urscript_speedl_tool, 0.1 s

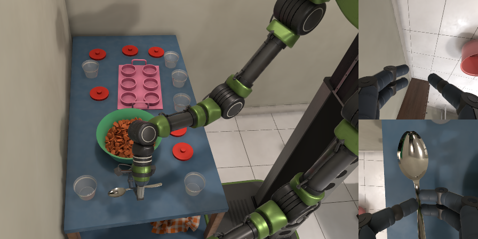R -47 992 539, -17 98 -6, -28 1 96, 0, tips 0 -8 127, 12 9 130, -12 10 130. L 179 1102 172, -15 84 -51, 98 21 6, 30, tips 0 24 145, 12 -23 147, -12 -23 147. Base. Camera 1839, 8 75 66, 99 -11 0

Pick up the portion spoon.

speedl(in_tool([0.165, -0.041, -0.112, 0.17, 0.28, 1.25]), a=5) # right
rq_move(255) # right
set_thumb([0.000, 0.000, 0.000]) # right
set_index([0.000, 0.000, 0.000]) # right
set_middle([0.000, 0.000, 0.000]) # right
speedl(in_tool([0.121, -0.178, -0.188, 0.60, -0.80, -0.40]), a=5) # left
rq_move(194) # left
set_thumb([0.000, 0.000, 0.000]) # left
set_index([0.000, 0.000, 0.000]) # left
set_middle([0.000, 0.000, 0.000]) # left
set_base([0.000, 0.000, 0.00])
